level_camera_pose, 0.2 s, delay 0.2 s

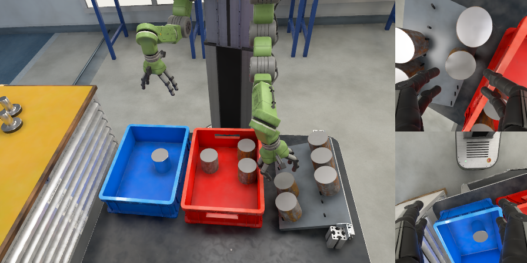R -246 791 1027, 0 100 0, 92 0 -40, 126, tips 18 -74 147, 18 74 147, -18 74 147, -18 -74 147. L 212 885 617, 28 96 -2, -94 27 -19, 75, tips 18 46 147, 18 -45 147, -18 -45 147, -18 46 147. Base. Camera 1798, -7 73 68, 100 10 0
R439698507500600500592500460126t500500500i500500500m500500500r500500500 L553721404528596498406527481075t500500500i500500500m500500500r500500500 B500500500

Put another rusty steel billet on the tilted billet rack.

L547718409526597499415522452076i500499500m500499500r500501500
